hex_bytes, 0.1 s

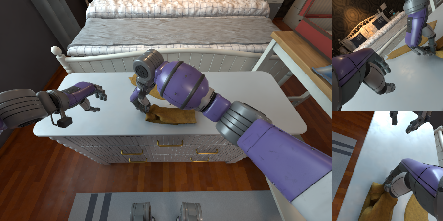R -77 451 305, 35 93 -13, -88 37 31, 0, tips 17 50 120, 21 58 126, 4 53 124, -12 50 122. L -253 394 299, 9 97 24, -32 26 -91, 31, tips 15 -24 124, 21 -70 125, 4 -70 125, -12 -71 122. Base. Head 0 56. Camera 652, 0 83 56, 100 0 0

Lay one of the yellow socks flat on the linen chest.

80581A80D800800800FFF800800800800800800800800800800800800800800800800800800AB7800800800800800800800800800800800800800800800800800
